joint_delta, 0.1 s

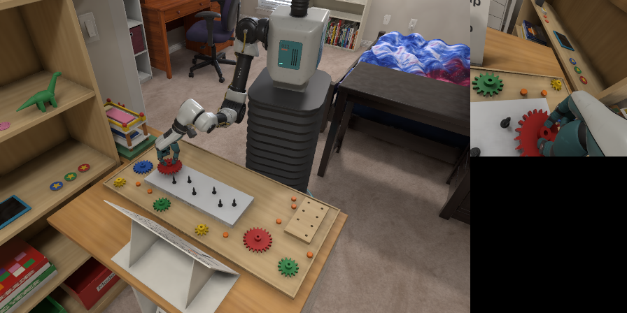R joints 18 4 103 -23 -91 46, 496 -329 78, 5 2 -100, 62 -78 1, 8, tips 15 30 124, 15 61 125, 7 46 62, -10 43 56, -22 42 51. Torso joints 330. Base. Camera 1252 231 886, -71 -27 -65, -37 93 1

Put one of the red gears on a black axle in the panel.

R501502499501500500492t501511497i502489496m500500500r500499500l501499501 B500500500
